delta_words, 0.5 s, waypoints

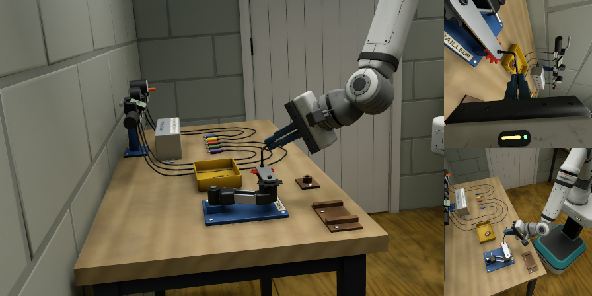R 88 242 964, -76 48 44, -43 -88 21, 3. Camera 352, -2 25 97, 100 7 0

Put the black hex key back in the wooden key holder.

R left 7 up 3 away 2 ccw 9 close 3
